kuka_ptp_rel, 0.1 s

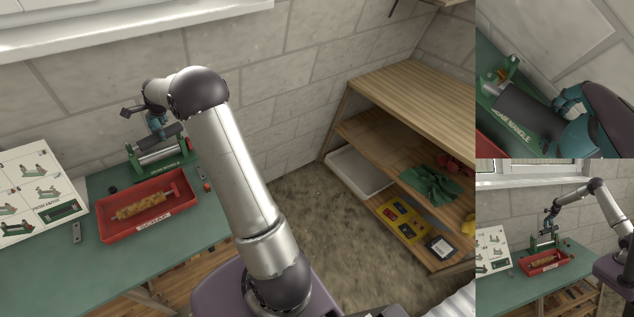R joints -5 48 1 69 3 38 -7, 693 85 181, -21 -4 -98, 96 18 -22, 34, tips 15 22 124, 24 72 125, 7 72 125, -10 43 56, -22 42 51. Torso joints 763. Base. Camera 11 118 803, 55 -30 -78, -47 -88 0

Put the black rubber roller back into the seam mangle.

PTP_REL {A1 -0.78, A2 1.35, A3 -0.69, A4 -1.53, A5 -0.03, A6 0.48, A7 2.02}
GRIP(19.7)
